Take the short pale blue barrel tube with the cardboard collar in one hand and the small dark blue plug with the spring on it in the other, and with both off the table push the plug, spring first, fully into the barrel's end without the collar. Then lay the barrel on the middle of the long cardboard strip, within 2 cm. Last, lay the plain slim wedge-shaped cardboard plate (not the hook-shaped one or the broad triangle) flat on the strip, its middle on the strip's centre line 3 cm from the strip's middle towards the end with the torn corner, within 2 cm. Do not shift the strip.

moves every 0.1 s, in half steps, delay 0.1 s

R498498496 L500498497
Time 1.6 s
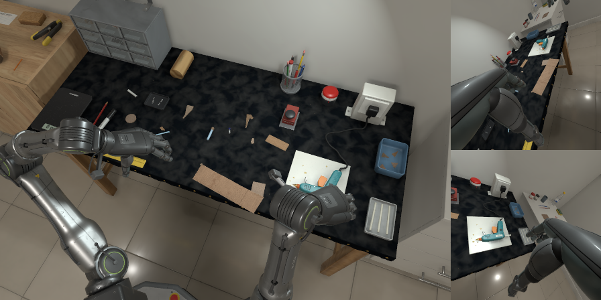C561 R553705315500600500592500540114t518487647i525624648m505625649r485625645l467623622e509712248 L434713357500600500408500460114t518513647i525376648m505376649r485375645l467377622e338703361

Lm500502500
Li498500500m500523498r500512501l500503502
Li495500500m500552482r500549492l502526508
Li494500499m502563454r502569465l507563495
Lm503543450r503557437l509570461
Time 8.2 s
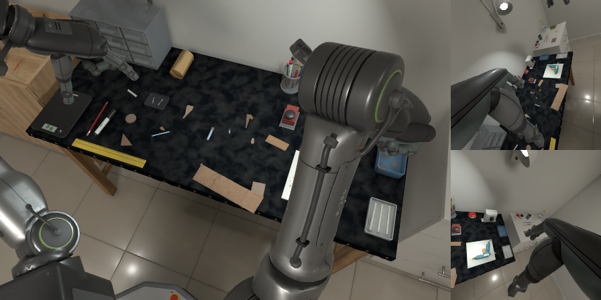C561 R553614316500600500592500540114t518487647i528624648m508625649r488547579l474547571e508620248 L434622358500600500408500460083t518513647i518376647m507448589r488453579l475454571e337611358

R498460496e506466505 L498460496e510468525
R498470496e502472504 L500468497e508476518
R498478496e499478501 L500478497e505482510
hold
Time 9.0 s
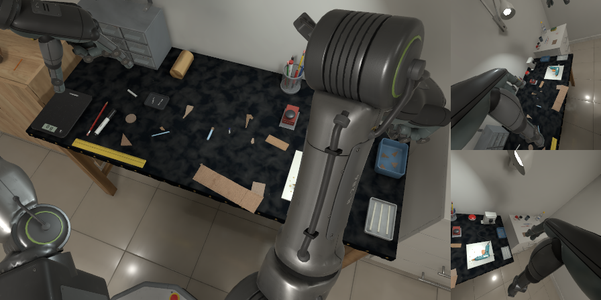C561 R553606315500600500592500540114t518487647i528624648m508625649r488547579l474547571e509613248 L434614357500600500408500460083t518513647i518376647m507448589r488453579l475454571e338604361

R498498496
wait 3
R503510503501496501500t500502501i500495501m500498500 L508502509500504500500t500498501i500508502
R509526514503492503500t500506501i500492501m500494500 L520510523501510501500t500494501i500512502
R517550529506486505500t500509501i500490500m500491500 L536524543501518501500t500491501i500513501
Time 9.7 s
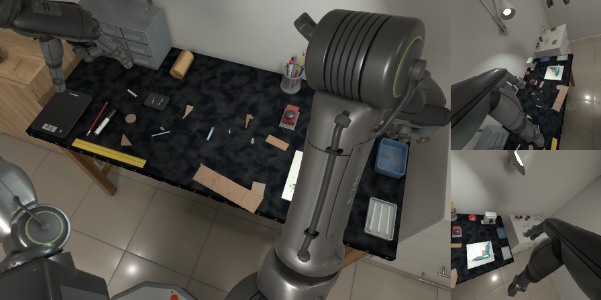C561 R553606316500600500591500541114t518488647i528620649m508623649r488547579l474547571e509613248 L434614358500600500408500461080t518512647i518381649m507448589r488453579l475454571e338604361

R525572541509480508500t500511501i500490500m500490500 L551536559501524501500t500489501i500511500
R530596554515474511500t500509500i500490500m500490500 L565554577501530501500t500491501i500510500
R530616562519468515500i500490500m500490500 L577570591501534501500i500510496
R528630568525466517500t500501498i500490500m500489500 L583586596503536500500t500497498i500510490
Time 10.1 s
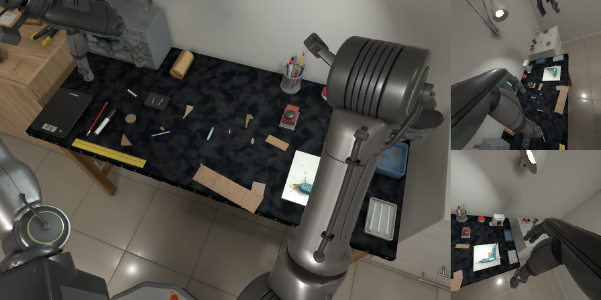C561 R557618323495600505586502551089t518502650i528606649m508610649r488547579l474547571e513621249 L442620368499600501404499473059t518499649i518397649m507448589r488453579l475454571e345609370

R522640571528464520500t500501499i500490500m500489500 L583598599503534500500t500494499i501509486
R515644567532464521500t500505500i500490500m500489500 L577608593501532499500t500491499i502508485
R508644566535466521500t500509500i500489500m500490500 L571614588501530499500t500491497i502509490
R502646561541468523500t500510500i500489500m500490500 L565622583501528499500t500490491i501509496
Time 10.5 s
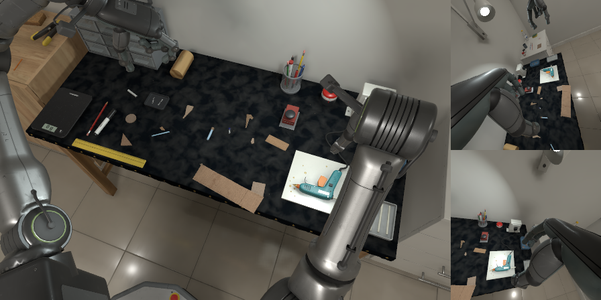C561 R560640335483597516574502567072t518505648i528593649m508596649r488547579l474547571e521639249 L455636384499600501400499492044t518491648i520411632m507448589r488453579l475454571e357624384

R493652558548470527500t500510500i500489500m500489500 L562632577503528497500t500490484i500510500
R487658553556472534500t500510500i500490500m500489500 L558642576503526497500t501490484i500505500
R481658545562476536500t500511500i500494500m500489500 L556652572503524497500t501490490i501505500
R480650531566482540500t500511500i500496500m500495500 L550660567501522499500t501490496
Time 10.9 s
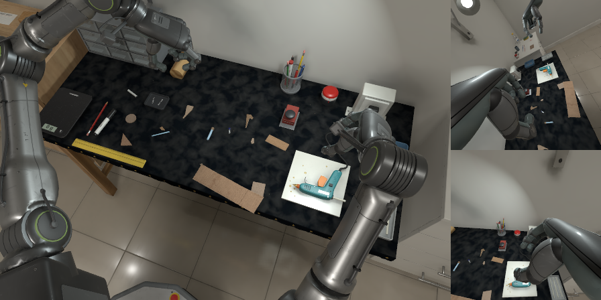C561 R559664346466587535563493578045t518518648i528579650m508582649r488547579l474547571e525665247 L466657397500600501400500507025t519477630i520421630m507448589r488453579l475454571e366640393

R478638518569490540500t500511500m500496500 L544664558501520499500t501492499
R482624500569498543500t500511500 L535668550501520499500t501494499
R486612485569506543500t500505499i500497499m500496499r500500499l500500499 L529672542501518499500t501498500
R494602468566512546500t501515496i499492498m500492497r500501497l501500497 L523674534501518499500t501498500
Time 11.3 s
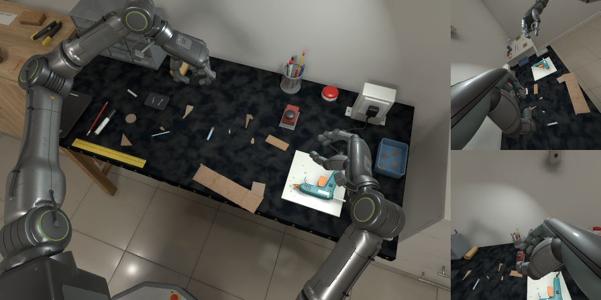C561 R555684351447561559561478576027t518532648i528577650m508576649r488547579l474547571e523696241 L473683407500600500402500518013t520467628i521423630m507448589r488453579l475454571e373661397

R502598453563518546500t500502500i500501500m500501500r500501500l501500500 L519676527501516499500t500502499i500501499
R510590444558524544500t500506499i500499500m500499500r501500500l501500500 L514678520501516499500t500497498i501504498m500500498r500499498l500500498
R512580438550526540500t499496502i501504501m500505502r500500502l500500502 L509680514501514499500t500499500i499500500m500501500r500499500l500500499
R514566440542524535500r500500501l500500501 L503680505501514499500t500498500i500502500m500501500
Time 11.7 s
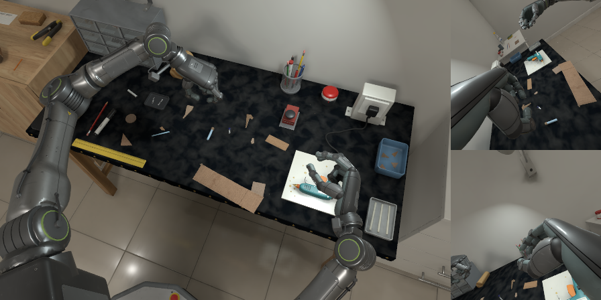C561 R555698345444525579573471561018t518539647i528574649m508574648r488548578l475547570e513723232 L477711412501600500404501527011t521466627i522425629m507448587r488452578l474454570e376681397

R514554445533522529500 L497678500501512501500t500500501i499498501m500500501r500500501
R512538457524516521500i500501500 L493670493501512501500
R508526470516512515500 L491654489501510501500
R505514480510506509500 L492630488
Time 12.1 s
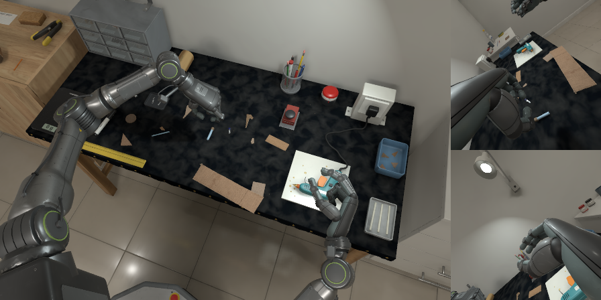C561 R558705338452502587584473547024t518535648i528576649m508577649r488548579l475547571e502738225 L477739412501600500406501534011t521465628i521424630m507449588r488452579l474454570e378700392

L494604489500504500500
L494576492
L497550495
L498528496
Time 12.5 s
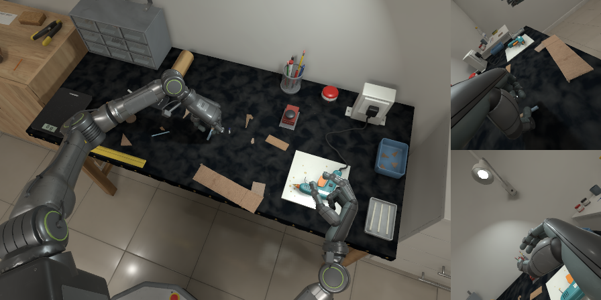C561 R559707337453498588586474545024t518535648i528576649m508577649r488548579l475547571e500740224 L476756411500600499407501536011t521465628i521423630m507448588r488452579l474454570e378712387

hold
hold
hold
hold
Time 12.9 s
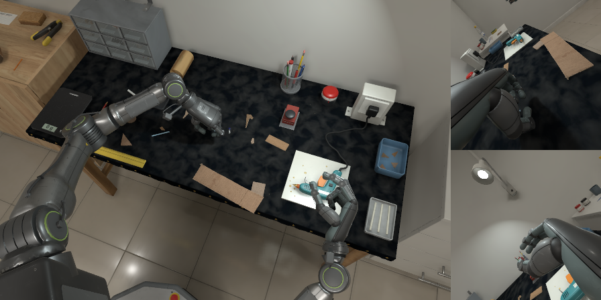C561 R559707337453498588586474545024t518535648i528576649m508577649r488548579l475547571e500740224 L476759411500600499407501536011t521465628i521423630m507448588r488452579l474454570e378714386

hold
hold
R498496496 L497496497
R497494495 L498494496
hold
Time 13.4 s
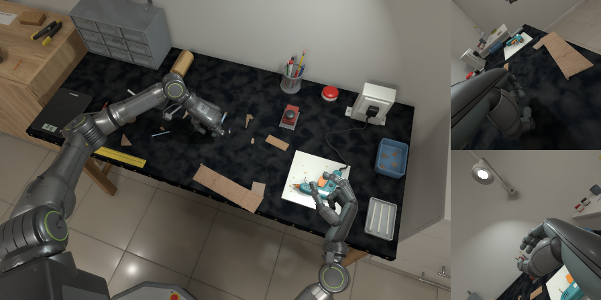C561 R559707337453498588586474545024t518535648i528576649m508577649r488548579l475547571e500740224 L476759411500600500407501536011t521465628i521423630m507448588r488452579l474454570e378714386

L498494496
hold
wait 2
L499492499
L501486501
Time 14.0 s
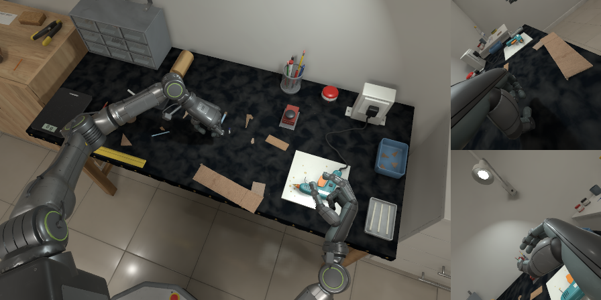C561 R558706336453498588586474545024t518535648i528576649m508577649r488548579l475547571e500740224 L476758411500600500407501536011t521465628i521423630m507448588r488452579l474454570e378714386

L509480514501502501500
L521478527
L534482546501504501500
L544488558500506500500
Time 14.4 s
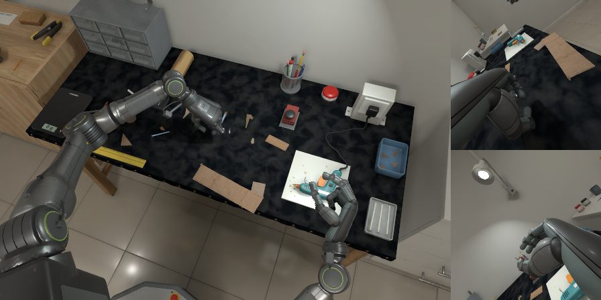C561 R558706336453498588586474545024t518535648i528576649m508577649r488548579l475547571e500740224 L477756412500600500407500537011t521465628i521423630m507448588r488452579l474454570e380713387

L551494569500506500500
L552500568501506499500
L544508558503506500500
L534514543
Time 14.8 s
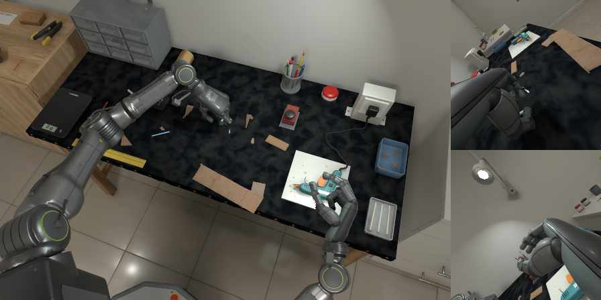C561 R559706336453498588586474545024t518535648i528576649m508577649r488548579l475547571e500740224 L484755423500600499408500540011t521465628i521423630m507448588r488452579l474454570e395712388

L520516526
L511514512
L503508503
hold
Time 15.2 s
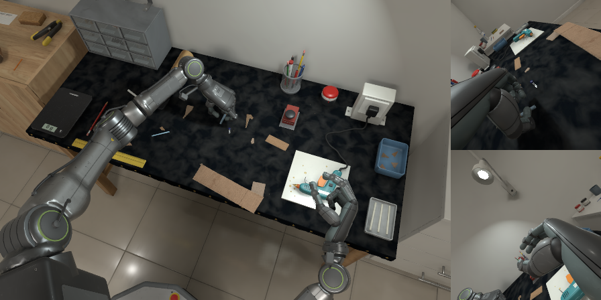C561 R559706336453498588586474545024t518535648i528576649m508577649r488548579l475547571e500741224 L489758429500600500409500541011t521465628i521423630m507448588r488452579l474454570e405712388

hold
hold
hold
L497500497
L496504496
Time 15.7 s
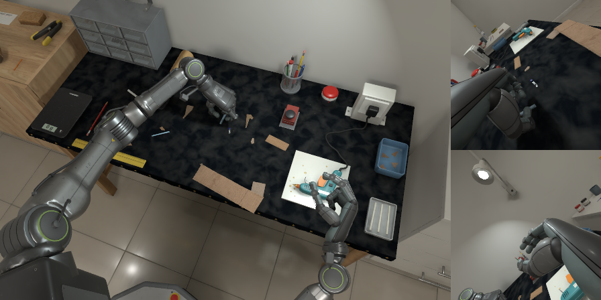C561 R559706336453498588586474545024t518535648i528576649m508577649r488548579l475547571e500741224 L489759429500600500409500541011t521465628i521423630m507448588r488452579l474454570e405712388

L494508495
L494510495
L496510496
L497510497
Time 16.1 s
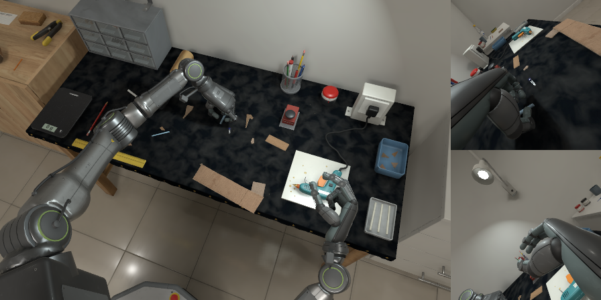C561 R558706336453498588586474545024t518535648i528576649m508577649r488548579l475547571e500741224 L488760429500600500409500541011t521465628i521423630m507448588r488452579l474454570e404713387

L497512497
L499512499
L500512497
L500510497500500500500
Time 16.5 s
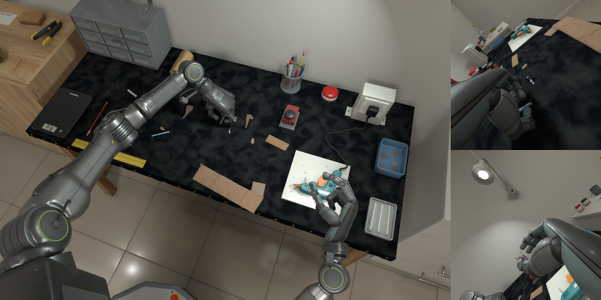C561 R558706336453498588586474545024t518535648i528576649m508577649r488548579l475547571e500741224 L488763429500600500409500541011t521465628i521423630m507448588r488452579l474454570e404714387

L500510497
L497510497
L497512497
L497512497
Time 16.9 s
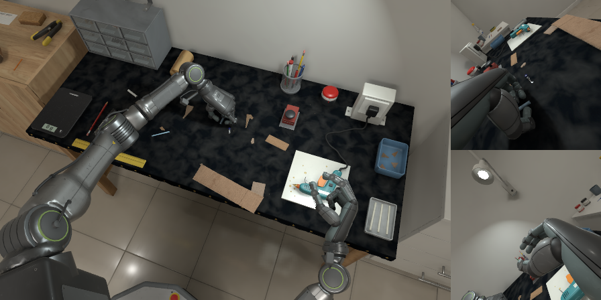C561 R558706336453498588586474545024t518535648i528576649m508577649r488548579l475547571e500741224 L488765429500600500409500541011t521465628i521423630m507448588r488452579l474454570e405715386

L500512497
L498496496
hold
hold
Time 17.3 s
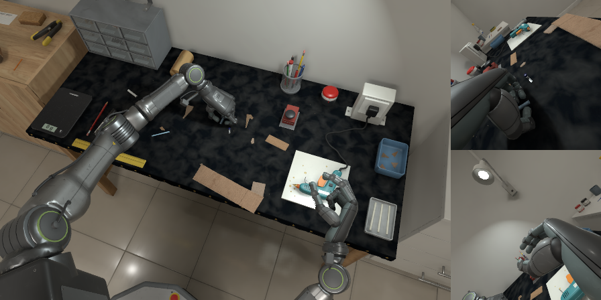C561 R558706336453498588586474545024t518535648i528576649m508577649r488548579l475547571e500740224 L488765429500600500409500541011t521465628i521424629m507448588r488452579l474454570e405715386

L497496497
hold
hold
Lt500497500i500502501
Lt500495500i501505500
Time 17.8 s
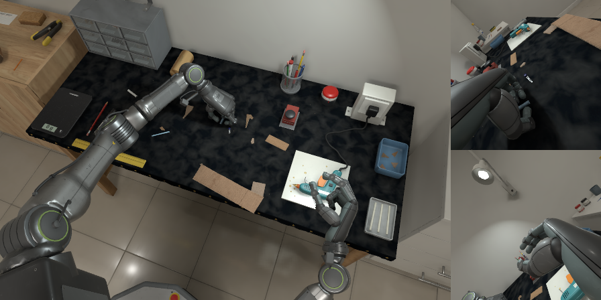C561 R558706336453498588586474545024t518535648i528576649m508577649r488548579l475547571e500741224 L488765429500600500409500541011t521465628i521424630m507448588r488452579l474454570e405715386

hold
L499498499i501505500
Lt500499500i500505500
Lt500499500i500505500
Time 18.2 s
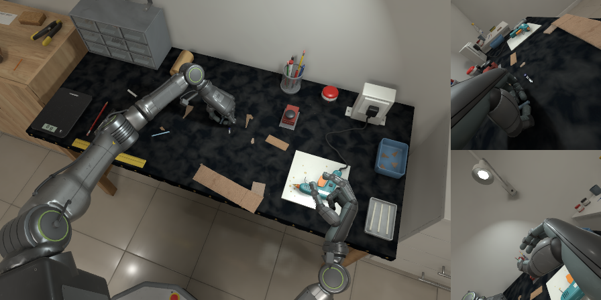C561 R558706336453498588586474545024t518535648i528576649m508577649r488548579l475547571e500741224 L488765429500600500409500541003t521460628i522429630m507448588r488452579l474454570e405715386

Lt500497500i500505500
Lt500496500i501505500
Lt500496500i501505500
Lt500500499i500501500
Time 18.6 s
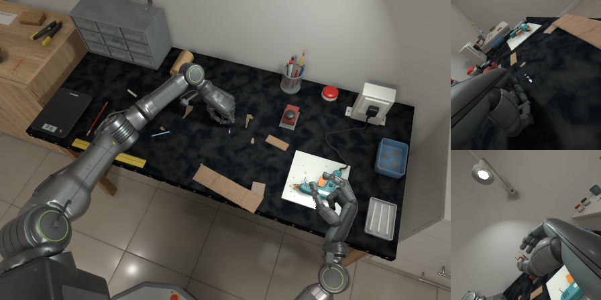C561 R558706336453498588586474545024t518535648i528576649m508577649r488548579l475547571e500741224 L488765429500600500409500541000t521458629i522435630m507449588r488452579l474454570e405715386

Lt500498498i500502498m500500498r500500498l501500499
Lt500497498i500503498m500500496r500500496l501499497
L500498497t501495498
L500498497m500500496r500500496l501499497
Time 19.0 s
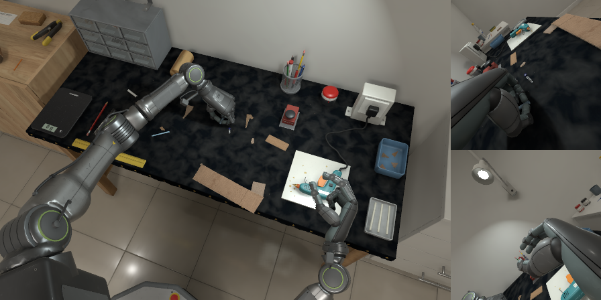C561 R558706336453498588586474545024t518535648i528576649m508577649r488548579l475547571e500741224 L488765429500600500409500541000t521457628i522436629m507448585r488452576l475453568e405715386

Lm500500496r500500497l500499497
Lm500500496r500500497
Lm500500496r500499497l500499497
hold
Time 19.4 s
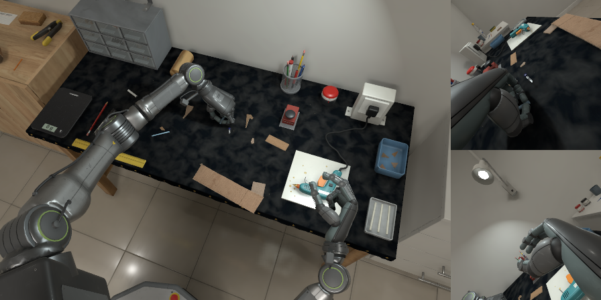C561 R558706336453498588586474545024t518535648i528576649m508577649r488548579l475547571e500741224 L488765429500600500409500541000t521457627i522436630m508448581r488452572l474452565e405715386

Li501504498m500499497r500499497l500499498
hold
hold
L500492497t500497499r499499499
L500482497
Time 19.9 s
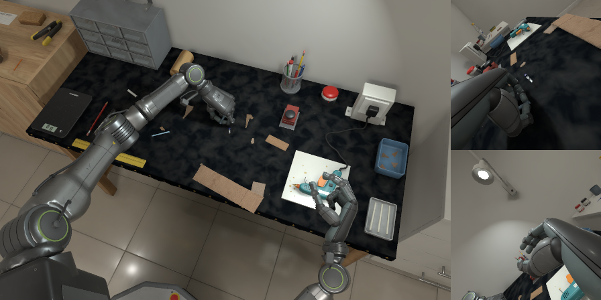C561 R558706336453498588586474545024t518535648i528576649m508577649r488548579l475547571e500741224 L488765429500600500409500541000t521457627i523436629m508447577r488451569l474451562e405715386

L499464499
L501446499
L512430487494498497500
L528420472490494493500
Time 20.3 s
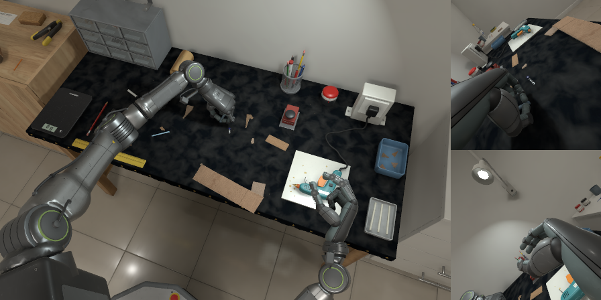C561 R559706336453498588586474545024t518535648i528576649m508577649r488548579l475547571e500741224 L488762429500600500409500541000t521457628i523436630m508447577r488450568l474451562e404713387

L551416452480490490500
L570416434472486486500
L587418417464484484500
L595422405458484481500
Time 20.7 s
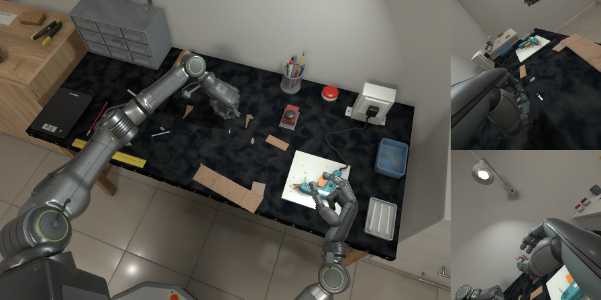C561 R558706336453498588586474545024t518535648i528576649m508577649r488548579l475547571e500741224 L495749423504600492407507537000t521457628i523436630m508447577r488450568l474451562e406710388

L599426398452482481500
L600428394449482482500
L599430390445482483500
L599432387442484483500
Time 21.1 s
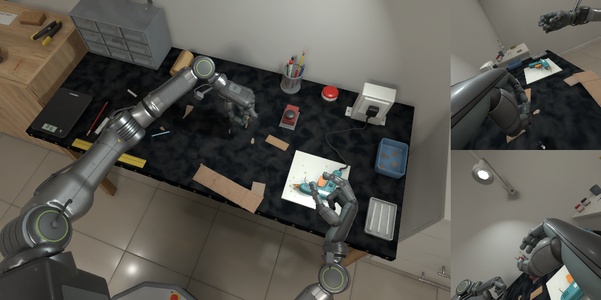C561 R559706336453498588586474545024t518535648i528576649m508577649r488548579l475547571e500741224 L511738407515594470406523524000t521457628i523436630m508447577r488450568l474451562e412712386

L596434387438486485500
L596436384435486485500
L590438385431488487500
L587438385429490490500
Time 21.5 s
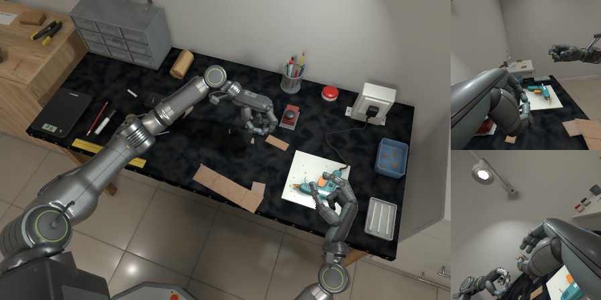C561 R558706336453498588586474545024t518535648i528576649m508577649r488548579l475547571e500741224 L527727388526578443407536507000t521457628i523436630m508447577r488450568l474451562e420717382

L580438386426492493500
L576438388425494494500
L570440391425498497500
L566440393425500497500
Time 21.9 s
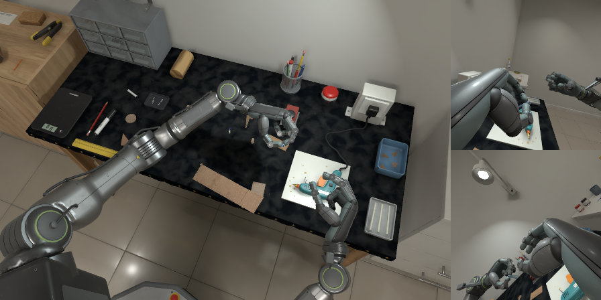C561 R559706336453498588586474545024t518535648i528576649m508577649r488548579l475547571e500741224 L540716370532550419408538488000t521457628i523436630m508447577r488450568l474451562e428724374

L559444398429502498500
L554448401433504499500
L546456404443504500500
L540464407456504501500
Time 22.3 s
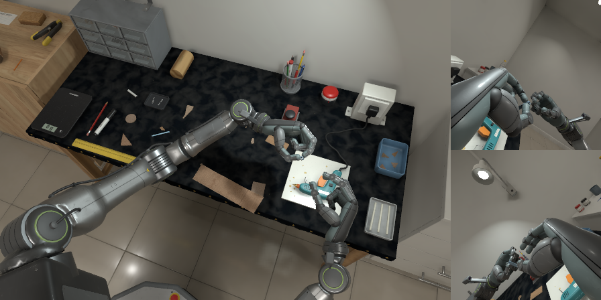C561 R559706336453498588586474545024t518535648i528576649m508577649r488548579l475547571e500741224 L550706353531515406408531475000t521457628i523436630m508447577r488450568l474451562e436732364

L529474416472504502500
L521484428
L514492448
L508496464
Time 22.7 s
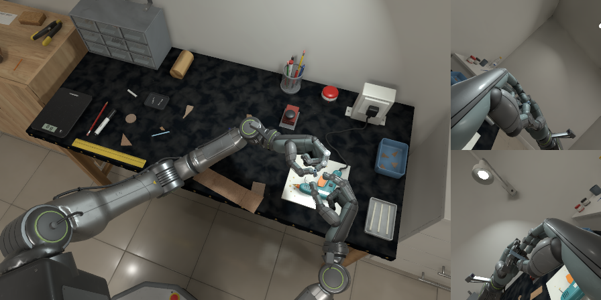C561 R559706336453498588586474545024t518535648i528576649m508577649r488548579l475547571e500741224 L556701339529497404407525472000t521457628i523436630m508447577r488450568l474451562e441737355

L505496480
hold
hold
Lt501498500i500502499
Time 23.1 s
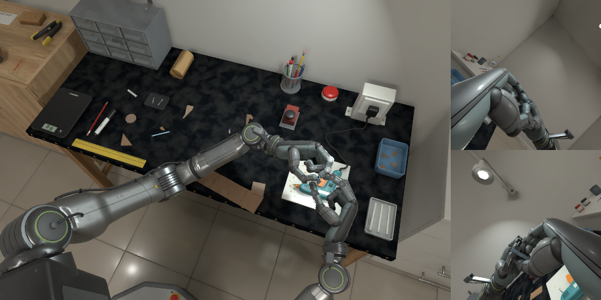C561 R559706336453498588586474545024t518535648i528576649m508577649r488548579l475547571e500741224 L557700335529496404407525471000t521457628i523436630m508447577r488450568l474451562e442739352

Ri500501500 Lm500500502r500500502l501501501
Lm500500503l501501502
Lr500501502
Lm500500502
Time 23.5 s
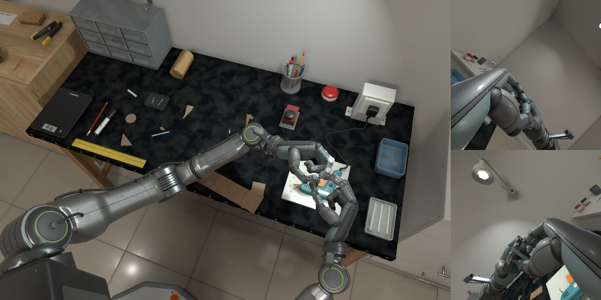C561 R559706336453498588586474545024t518535648i528576649m508577649r488548579l475547571e500741224 L557700335529496404407525471000t521457628i522436630m508447579r488450570l474451563e442739352

Rt500505500i500498501m500496500
Rt500506500i500496501m500494500
Rt500506500i500495500m500494500
Rt500506499i500493499m500494499
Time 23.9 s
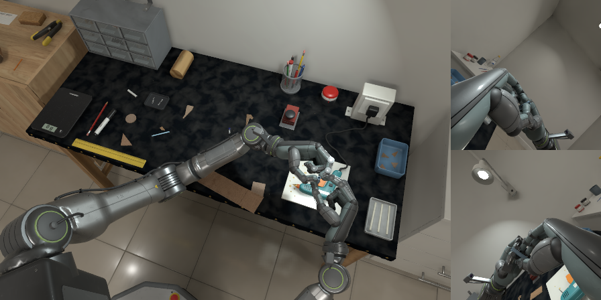C561 R559706336453498588586474545016t518540648i528574650m508572650r488548579l475547571e500741224 L557700335529496404407525471000t522457628i522436630m508448580r488451571l474452564e442739352

Rt500506500i500493500m500494500
Rm500495500
Rt500499500i500494500m500500499
Rt500504498i500498499m500497498
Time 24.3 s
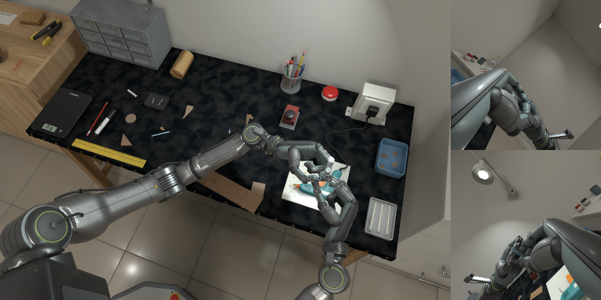C561 R558706336453498588586474545007t518543649i528567650m508568650r488548579l475547571e500741224 L557700335528496404407525471000t522457628i522436630m508448580r488451571l474452564e442739352

Rt501509497i499497498m500496498r500500498l500500498
Rt501512497i499497498m499495499r500500496l501500497
Ri499496499
Rr500500496l501501497
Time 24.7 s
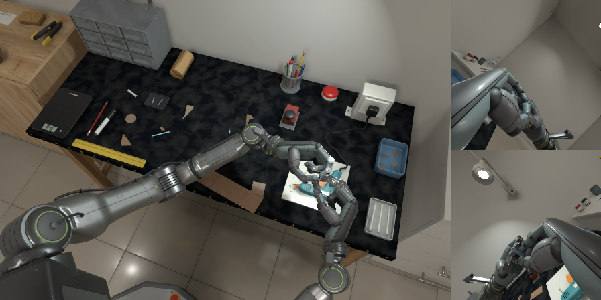C561 R558706336453498588586474545005t518544648i528566649m507567650r488548576l475547569e500740224 L557700335529496404407525471000t522457628i522436630m508448580r488451571l474452564e442739352

Rm500495498r500500497l501501497
Rr500500497l501501497
Rr500501497l500500497
hold
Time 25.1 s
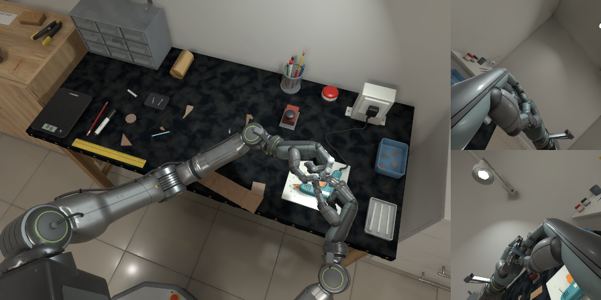C561 R558706336453498588586474545005t518544648i528566650m508567650r489548572l475548565e500741224 L557700335528496404407525471000t522457628i522436630m508448580r488451571l474452564e442739352

Rr500501497l500500497
L497498500t500499499i500501499
Rt501509497r499501497l500501498 L496498504t501500500i500501500
L494498516t500501500i500499500
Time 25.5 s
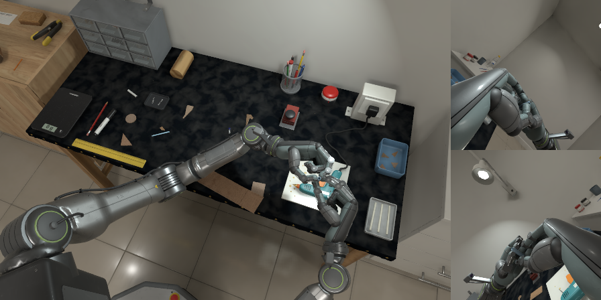C561 R558706336453498588586474545005t518544648i528566650m508567650r489549569l475548562e500741224 L557700335528496404407525471000t522457628i522435630m508448580r488451571l474452564e442739352

Rr499502499l500501500 L489498530
Rm500496498r500501500 L482500551503498500500t500502500i500499499
Rt501508498 L471504568508496497500t499504500i499494500m500500502r500500502l500500502
Rr500500501 L459510582521494492500t499507500i499491500m500501504r500499504
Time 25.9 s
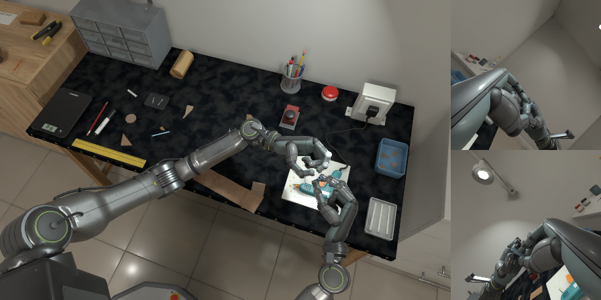C561 R559706336453498588586474545005t518544648i528566650m508567650r488550568l474549561e500740224 L555701341529497404408525471000t522458628i522434630m508447581r488451571l474452564e441737355

Rl501500501 L445516588536490487500t499507500i499491500m500502505r500499504
R497498497 L434520589550488483500m500501504r500500502l500500502
R496498499499498501500 L424526588561486480500t500501500m500500503r500500502
R492500503497494503500 L420528584568488478500m500499502r500500502l500500502
